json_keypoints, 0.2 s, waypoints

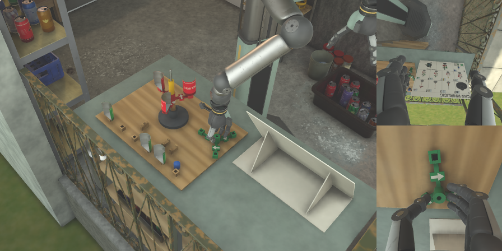R 346 -460 50, -1 0 -100, -49 87 0, 33, tips 0 -26 145, 23 24 146, 0 24 147, -23 24 146. L 482 -48 448, 0 0 -100, 93 37 0, 126, tips 0 76 145, 23 -74 147, 0 -74 147, -23 -74 147. Camera 1229 -950 1232, -62 25 -75, 38 92 0
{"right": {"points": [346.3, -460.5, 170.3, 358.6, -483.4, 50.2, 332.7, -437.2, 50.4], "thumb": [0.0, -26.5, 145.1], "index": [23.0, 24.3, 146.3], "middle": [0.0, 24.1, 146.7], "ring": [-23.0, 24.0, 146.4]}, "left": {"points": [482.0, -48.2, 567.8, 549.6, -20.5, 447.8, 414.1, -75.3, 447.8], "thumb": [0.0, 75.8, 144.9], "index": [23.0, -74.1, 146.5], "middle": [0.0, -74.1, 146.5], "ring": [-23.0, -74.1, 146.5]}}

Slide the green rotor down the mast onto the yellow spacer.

{"right": {"points": [346.2, -460.5, 166.0, 357.6, -481.7, 46.0, 333.8, -439.3, 46.1], "thumb": [0.0, -21.5, 144.1], "index": [23.0, 22.3, 146.3], "middle": [0.0, 22.1, 146.7], "ring": [-23.0, 22.0, 146.4]}, "left": {"points": [481.8, -47.9, 568.0, 549.4, -20.1, 448.0, 414.0, -75.0, 448.0]}}
